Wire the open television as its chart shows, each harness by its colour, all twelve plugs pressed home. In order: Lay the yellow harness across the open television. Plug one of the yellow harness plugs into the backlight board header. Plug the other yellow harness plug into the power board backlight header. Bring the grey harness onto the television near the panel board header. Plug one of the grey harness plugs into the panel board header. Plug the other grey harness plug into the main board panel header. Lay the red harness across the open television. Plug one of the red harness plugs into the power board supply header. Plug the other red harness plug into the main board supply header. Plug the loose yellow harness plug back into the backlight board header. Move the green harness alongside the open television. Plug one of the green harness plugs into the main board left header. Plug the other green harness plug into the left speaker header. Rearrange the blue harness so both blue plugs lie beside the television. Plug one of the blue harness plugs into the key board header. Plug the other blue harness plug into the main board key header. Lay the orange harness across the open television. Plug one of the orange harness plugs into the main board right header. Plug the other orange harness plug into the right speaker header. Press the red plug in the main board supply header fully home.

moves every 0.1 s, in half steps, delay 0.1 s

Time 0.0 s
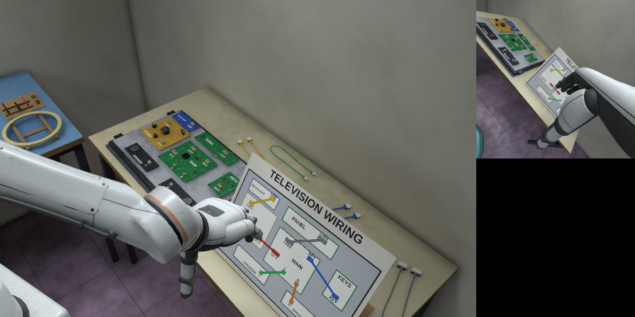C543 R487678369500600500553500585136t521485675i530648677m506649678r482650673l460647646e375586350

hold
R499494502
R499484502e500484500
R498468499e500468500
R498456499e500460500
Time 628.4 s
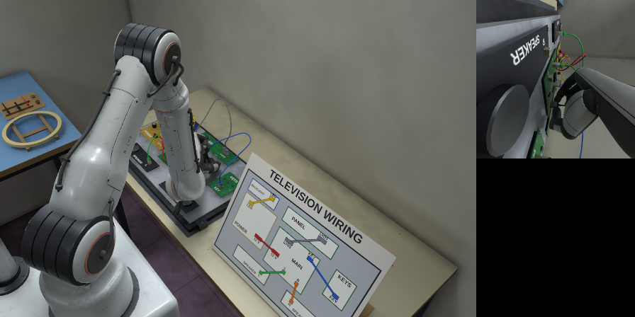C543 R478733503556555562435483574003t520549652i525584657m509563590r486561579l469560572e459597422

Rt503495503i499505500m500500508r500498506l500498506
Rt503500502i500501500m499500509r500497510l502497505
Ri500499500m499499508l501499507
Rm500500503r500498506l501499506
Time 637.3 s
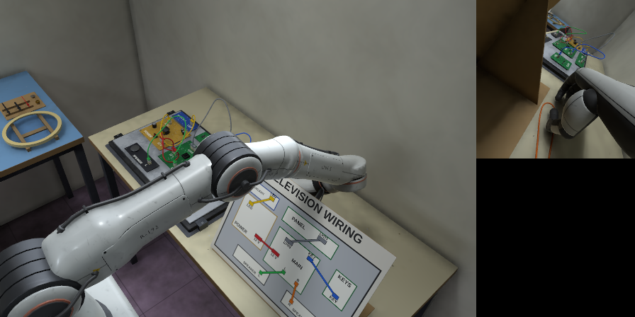C543 R533744450489599496429495570011t525544655i525590657m509562605r486557594l470555584e494630382

R499504498
R499498498
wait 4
Rt499500500
Rt499501500i500498500
Rt500504500i501495500
Ri501495500
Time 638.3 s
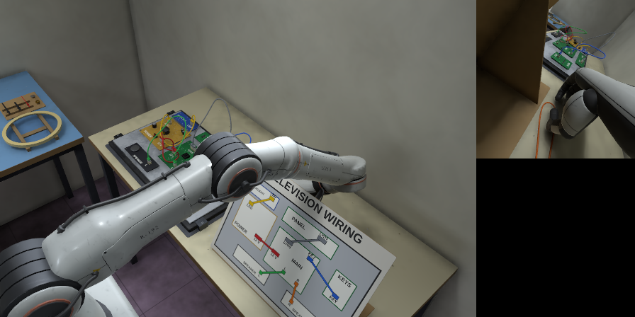C543 R533745450489599496429495570010t524544654i525590657m509562605r486557594l470555584e494631382

Rt500504500i500495500
Ri500495500
Rt500502500i501495500
Rt500503500i501494499
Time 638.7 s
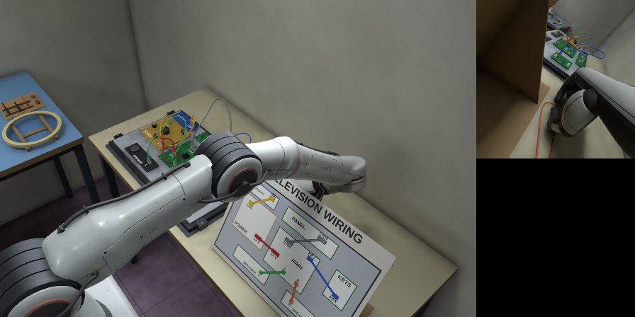C543 R533745450489599496429495570003t524549654i525583657m509562605r486557594l470555584e494631382

Rt500503500i500494499
Rt500504500i500495500
Rt500504500i500495500
Rt500504500i501495500
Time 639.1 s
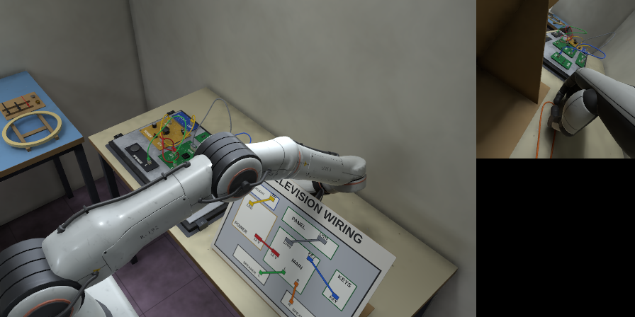C543 R533745450489599496429495570000t524552655i526578657m509562605r486557594l470555584e494631382

Rt500504500i501495499
R499500498t500504500i501495499
R499502498t500505500i500496499
R499502498t500505500
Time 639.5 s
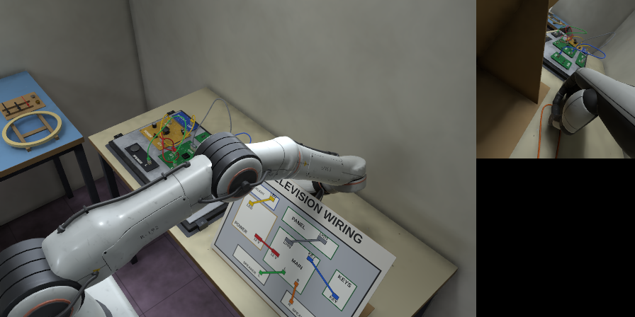C543 R533745450489599496429495570000t524556655i527573657m509562605r486557594l470555584e494631382

Rt500503498i500497498
Rt502514492i503486491m500500497r500500497l501501498
R499502498t504523485i505477483m500500495r500500496l501501496
R499500498t505529482i506473480r500500496
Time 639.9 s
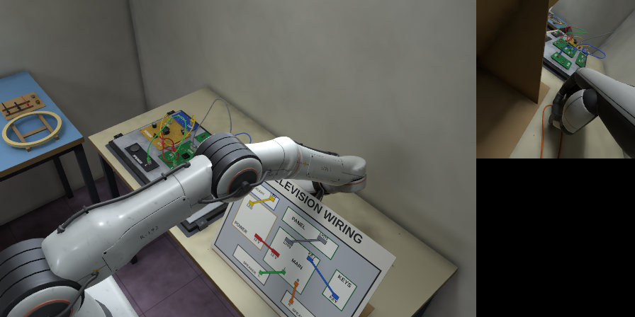C543 R533745450489599496429495570000t524557655i527573657m509562602r486557591l470556582e494631382

Rm500500495r500500496l501501496
Rm500500496r500500496l501501497
Rm500500496r500501496l501501497
Ri506473479m500500496r500501496l500501497
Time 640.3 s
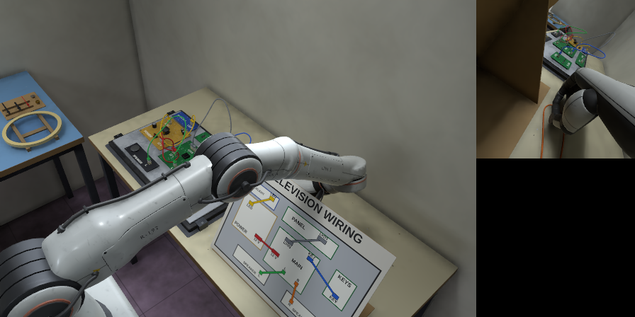C543 R533745450489599496429495570000t524557655i527573657m509562597r486558586l470557578e494631382

Rm500500496r500501496l500501497
R499496498m500500496r500501496l500501497
R501492502m500501496r499501496l500501497
R504480507t505527482i506473480r499501497
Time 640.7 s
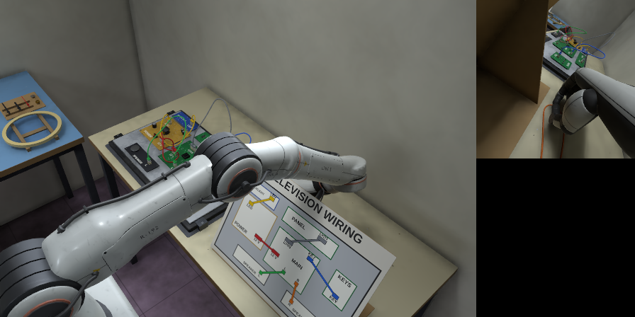C543 R534744450489599496429495570000t524557655i527573657m509562591r486559581l469559574e494631382

R509468514500498500500t504524485i505477483m500501497r499501497l500501498
R514452520499496498500t503520489i504480487m500501496r500501497l500501497
R516442525499496498500t502516491i503484490r500502497
R513430531500496497500t502514492i503486491m500501499r500502499l500500499
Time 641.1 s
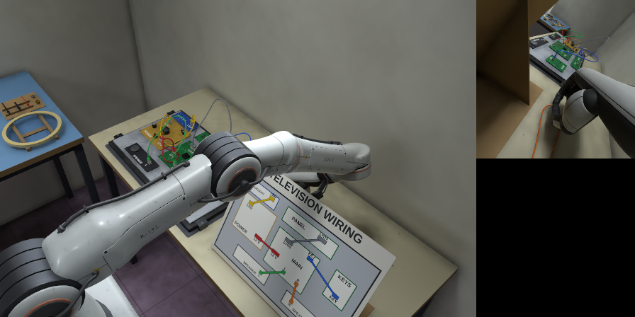C543 R537735455490599495427496568000t524557655i527573657m509564587r486560578l469560570e493631384

R509422532500494494500t502517491i503483489m500501501l500500501
R499414533500492494500t502514492i503486491
R489416530499492496500t502515491i503485490m500500501r500501501
R482414528499492493500t503518490i504482488m500500501l501499501
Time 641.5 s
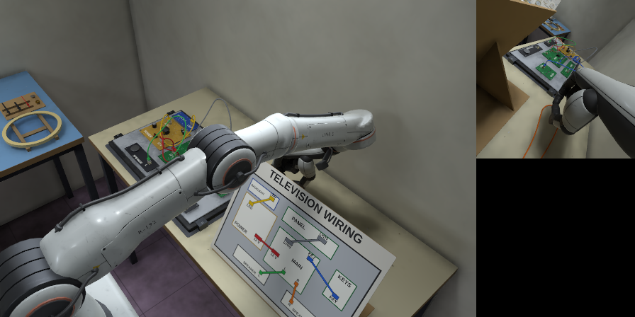C543 R537719461494600495424498565000t524557655i527573657m509565588r486561578l468560571e491629385

R475408526499490493500t503519489i504481487
R467406526501490492500t502515492i503485491l501500500
R464408525501490492500t503517491i504483489
R464412523500490494500t502514492i503486491
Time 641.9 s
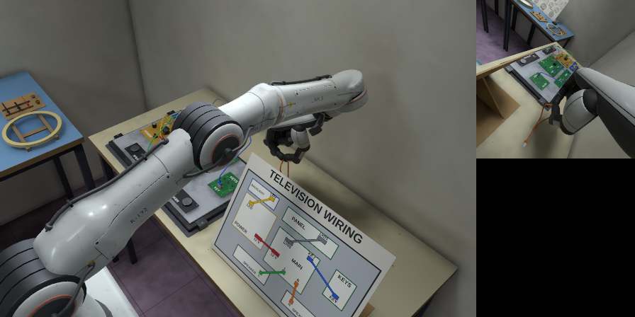C543 R532699468501600495420504559000t524557655i527573658m509564588r486562579l469560571e486618388

R467420520500490494500t503517490i504483489
R472432516500492494500t503520488i504481486l501500501
R476444512500494497500t503517490i504483488
R482458507499496498500t502515491i503485490
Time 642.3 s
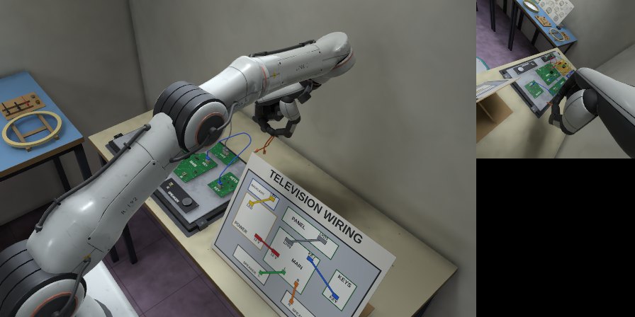C543 R525682473507600496416508553000t524557655i527573657m509564588r486562579l469560572e479608389

R488472505499496498500t503517491i504483489
R493484501500498500500t502514492i503486491
R496494498
R499498496
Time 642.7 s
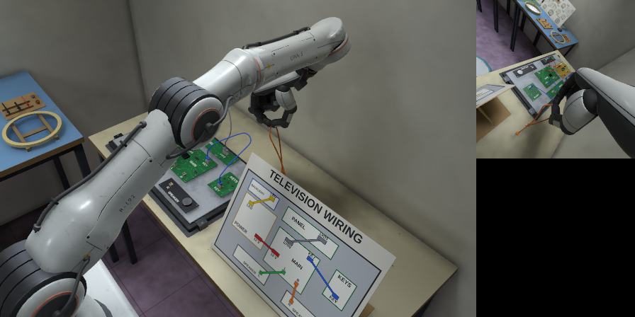C543 R523678474507600495415509552000t524557655i527573657m509564588r486562579l469560572e478607390

hold
hold
hold
R499498496
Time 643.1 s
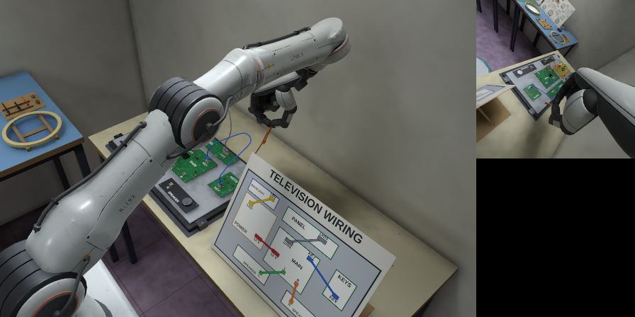C543 R523678474507600495415508552000t524557655i527573657m509564588r486562579l469560572e478607390

R500498494
hold
hold
hold
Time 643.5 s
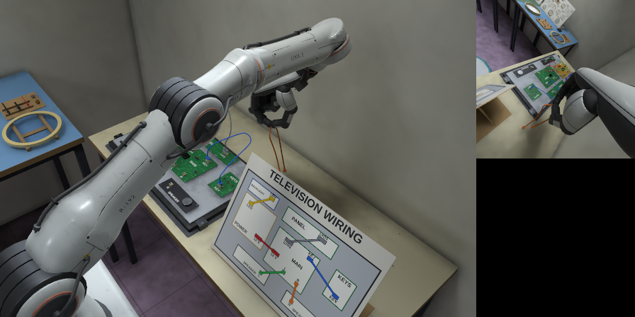C543 R524678474507600495415508552000t524557655i527573657m509564588r486562579l469560572e478607390

hold
hold
hold
hold
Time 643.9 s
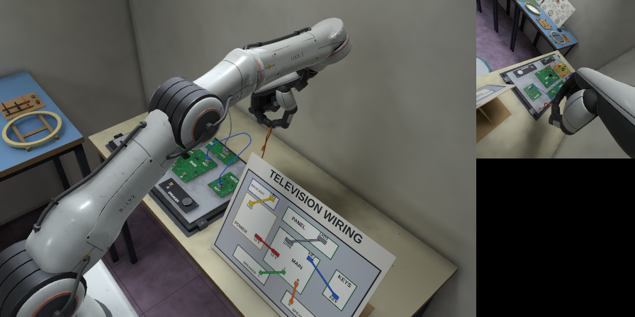C543 R524678474507600495415508552000t524557655i527573657m509564588r486562579l469560572e478607390

hold
hold
hold
hold
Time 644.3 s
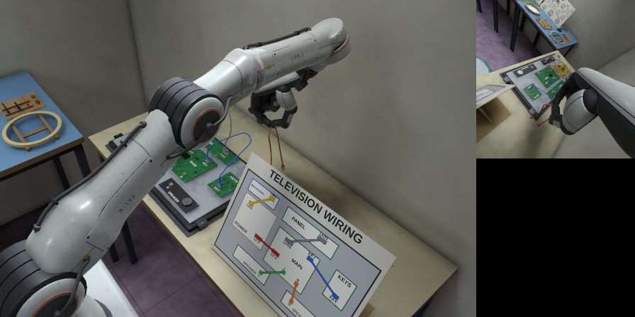C543 R524678474507600495415508552000t524557655i527573657m509564588r486562579l469560572e478607390

hold
hold
hold
hold
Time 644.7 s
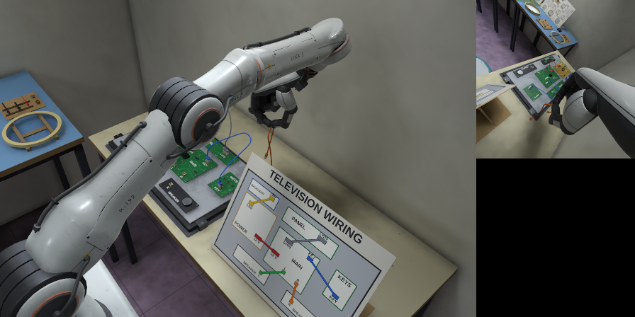C543 R524678474507600495415508552000t524557655i527573657m509564588r486562579l469560572e478607390

hold
hold
hold
hold
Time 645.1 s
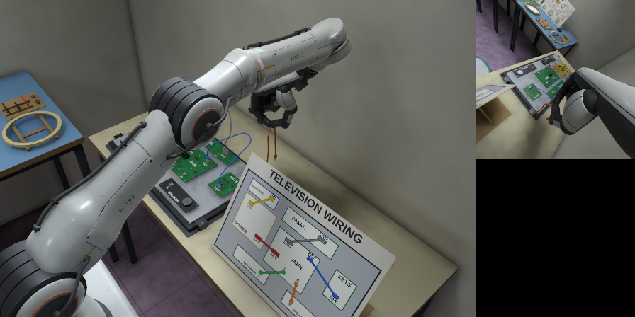C543 R524678474507600495415508552000t524557655i527573657m509564588r486562579l469560572e478607390

hold
hold
hold
hold
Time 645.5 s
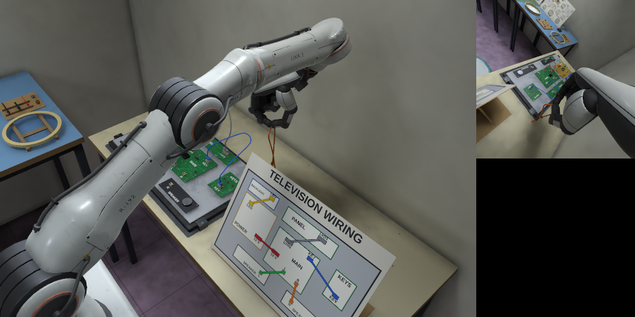C543 R524678474507600495415508552000t524557655i527573657m509564588r486562579l469560572e478607390

hold
hold
hold
hold
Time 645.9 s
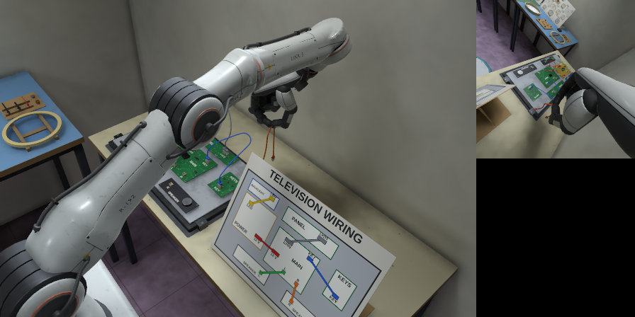C543 R524678474507600495415508552000t524557655i527573657m509564588r486562579l469560572e478607390

hold
hold
hold
hold
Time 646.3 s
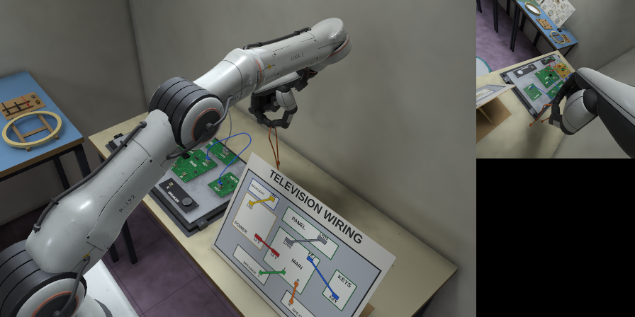C543 R524678474507600495415508552000t524557655i527573657m509564588r486562579l469560572e478607390

hold
hold
hold
hold
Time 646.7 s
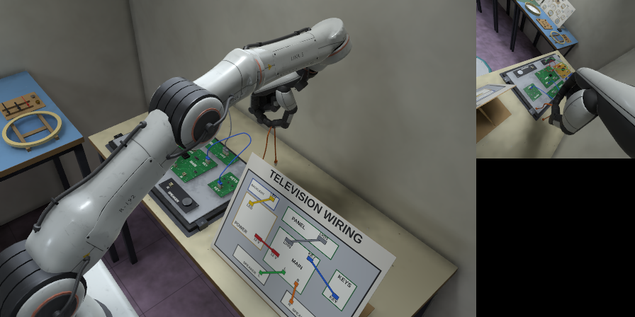C543 R524678474507600495415508552000t524557655i527573657m509564588r486562579l469560572e478607390

hold
hold
hold
hold
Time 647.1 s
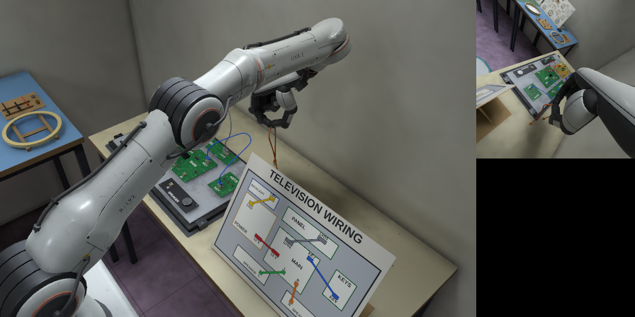C543 R524678474507600495415508552000t524557655i527573657m509564588r486562579l469560572e478607390

R494500492500498500500
R487502488
R478498487500496500500
R471492485500492497500
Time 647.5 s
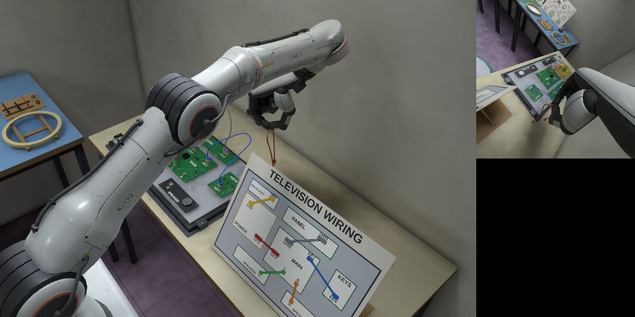C543 R521678472507600495414509550000t524557655i527573657m509564588r486562579l469560572e476603389

R463492479500488497500
R453490472499486498500t503516491i504484490
R440490467497484497500
R428490461499478496500t503519489i504482487
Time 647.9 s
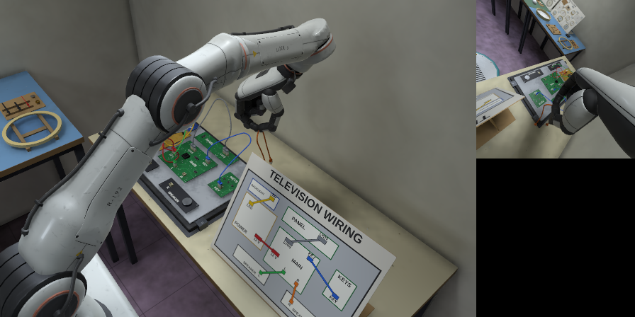C543 R511677467510599496409511541000t524557655i527573658m509564588r486562579l469560572e468592385

R419492454499472496500t504521487i505479485
R410496450498468494500t504524485i505477483
R403498451498464494500t505527483i506475481
R400498453499460496500t505529481i506473479
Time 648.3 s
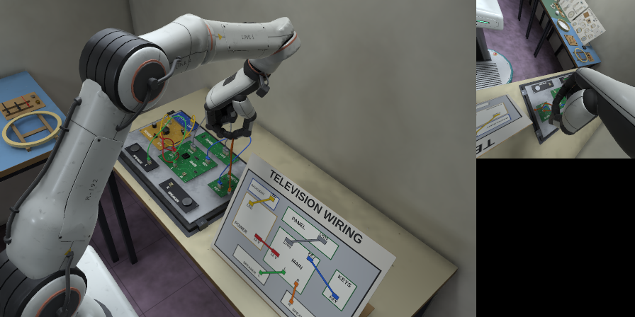C543 R492676458517599498403517518000t524557655i527573657m509564588r486562579l469560572e455578378

R401502458499456496500
R402504465499454496500
R404508474497452497500
R409508483497452497500
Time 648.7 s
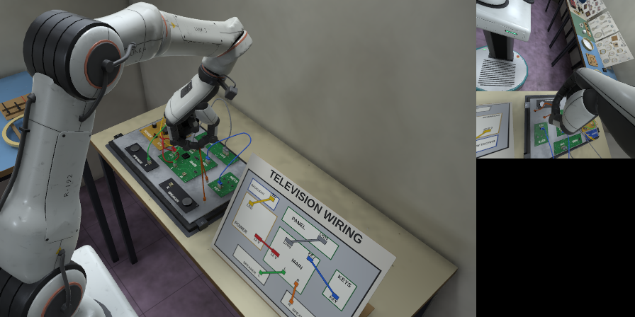C543 R471677451522597505404522484000t524557655i527573657m509565588r486562579l469560572e443570373

R414510489499452498500
R425510495500458497500
R433512499499464498500
R442508502500470500500
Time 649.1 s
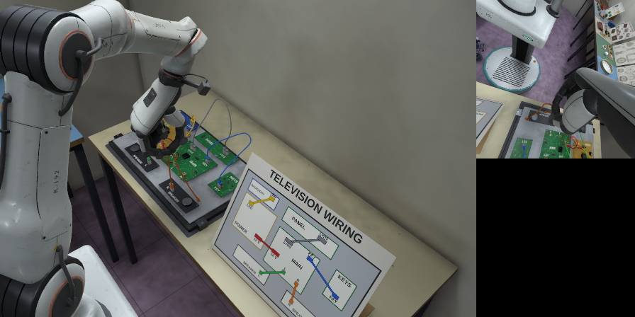C543 R454680450522597512415525454000t524557655i527573657m509565588r486562579l469560572e435568372

R454508505501476502500i506472478
R464506507501482502500
R475504505500486500500
R483502501500490500500
